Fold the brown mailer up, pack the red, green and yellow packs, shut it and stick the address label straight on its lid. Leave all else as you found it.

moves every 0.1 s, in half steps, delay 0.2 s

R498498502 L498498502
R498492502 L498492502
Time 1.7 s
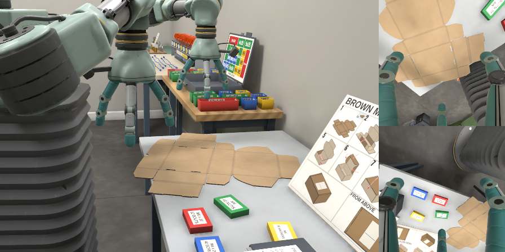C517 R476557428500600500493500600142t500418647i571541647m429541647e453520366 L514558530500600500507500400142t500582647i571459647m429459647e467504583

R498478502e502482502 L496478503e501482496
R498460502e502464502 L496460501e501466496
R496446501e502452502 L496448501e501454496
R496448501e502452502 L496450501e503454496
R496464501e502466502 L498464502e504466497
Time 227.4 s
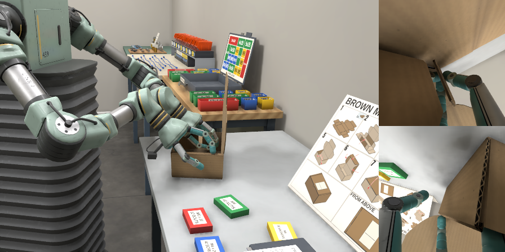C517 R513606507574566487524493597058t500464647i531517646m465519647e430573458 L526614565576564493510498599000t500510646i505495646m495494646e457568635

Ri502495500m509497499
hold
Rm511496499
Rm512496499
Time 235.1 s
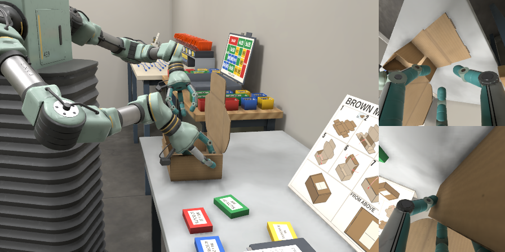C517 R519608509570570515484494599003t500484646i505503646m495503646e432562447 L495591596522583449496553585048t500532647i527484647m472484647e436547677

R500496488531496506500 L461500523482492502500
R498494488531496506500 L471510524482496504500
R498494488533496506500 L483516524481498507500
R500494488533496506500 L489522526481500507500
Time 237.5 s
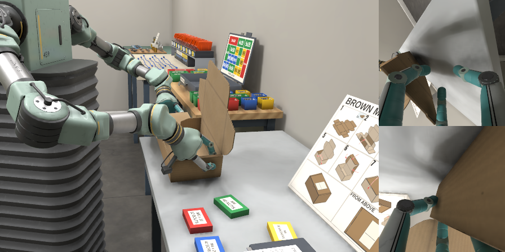C517 R519607507565565539480465591003t500484645i506503646m496504646e427558439 L486608594521562424484579560048t500532647i527484647m472484647e421555681

hold
hold
R498498498500498500500t500520489i475486479m524485479
R497498496498494502500t500507497i491495494m509494494
R497498494498490502500t500499500i501500500m499500500
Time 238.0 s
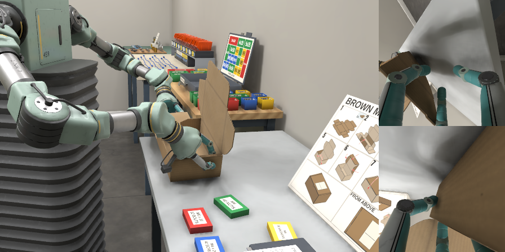C517 R519607507565565539480465592003t500484645i506503646m496504646e427558439 L486608593521562424484579559048t500532647i527484647m472484647e421555681

R495492493497488504500t500498500i502501500m498501500
R488472487490488513500t500497500i502501500m498501500
R478448483483488524500t500497499i503501499m497502499
R468432484476486533500t500488500i514508500m485508500
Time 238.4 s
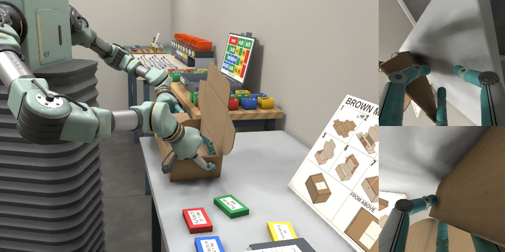C517 R518606506561568541476467591009t500481646i508505646m493506646e429554438 L486608593521562424484579560048t500532647i527484647m472484647e421555681

R461428495471486538500t500487500i514508500m485507500
R458434522467486539500t500492501m487506501
R458442550465486537500t500500501
R457450570464486535500t500505500
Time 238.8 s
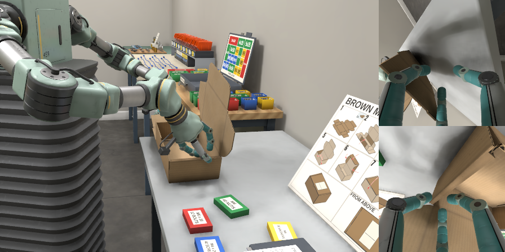C517 R513597505545583534475475594036t500468646i520511646m480512646e435540437 L486608593521562424484579560048t500532647i527484647m472484647e421555681

R460462580462488535500
R465500589464492535500t500503500
R474542592468498534500
R481584581474500534500
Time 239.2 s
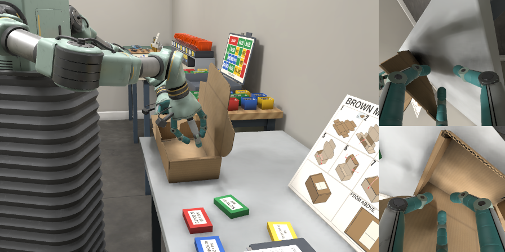C517 R506592518524596517472490595037t500473646i523513646m478513647e449528449 L486608593521562424484579560048t500532647i527484647m472484647e421555681

R488604562480502531500
R493594537487500522500
R494572517
R497550504
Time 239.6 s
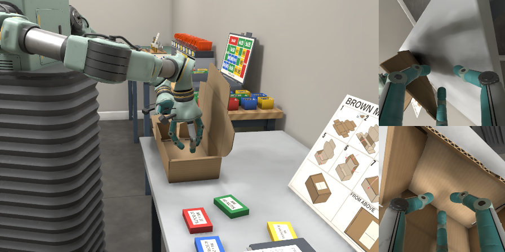C517 R504606527509599507473496596036t500474647i523513646m478513647e457532467 L486608594521562424484579559048t500532647i527484647m472484647e421555681

R496540499
R498538498
R498538498
R498538500500500500500i501500501
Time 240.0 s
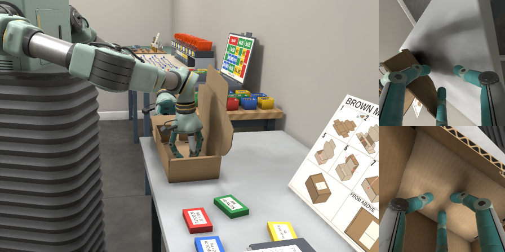C517 R504613528507600506473497596036t500474647i522513646m478513647e457537470 L486608593521562424484579560048t500532647i528484647m472484647e421555681

R498536498
R498526498i502501501
hold
Ri502501502 Lm501500499
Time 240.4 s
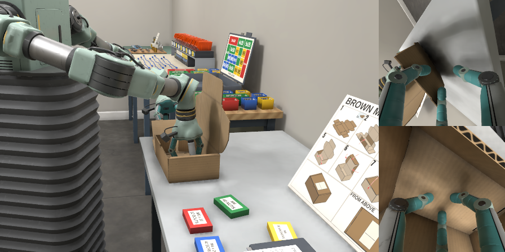C517 R504617528507600505473497596036t500474646i522513646m478513647e457540472 L486608594521562424484579559048t500532647i528484647m472484647e421555681

Rt500499501
hold
hold
Rt500498501i503501503 L499490490498500500500i501499500
L500480482496500499500
